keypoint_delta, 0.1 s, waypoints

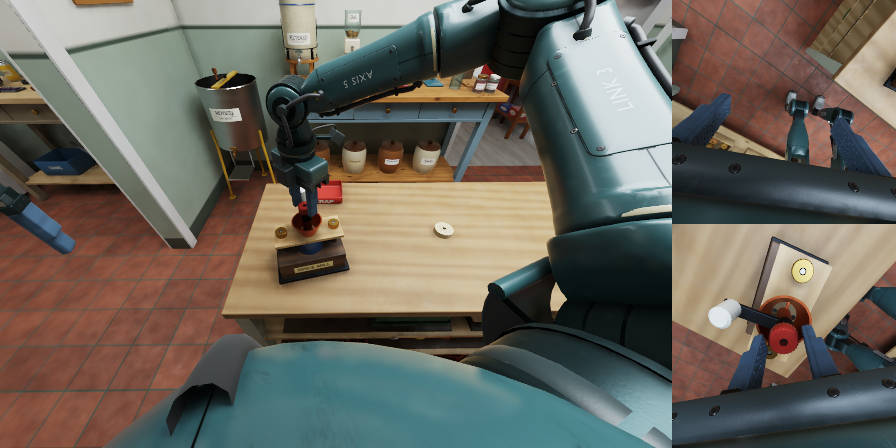R -69 323 372, 0 100 0, 74 0 -67, 39. L -421 232 167, 0 100 0, 92 0 39, 110. Base. Head -23 46. Camera 532, 0 72 70, 100 0 0

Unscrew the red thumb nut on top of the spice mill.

R500499499513500512487500491 L500500500 B501500501 E504499
